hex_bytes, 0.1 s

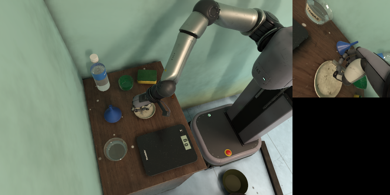R -28 804 393, -1 100 8, -100 0 -5, 1, tips 15 28 90, 18 46 91, 5 37 55, -8 34 49. Camera 857, 0 87 49, 100 0 0

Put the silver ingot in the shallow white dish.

7E57E880A800800800FFF800800800800800800800800800800800800
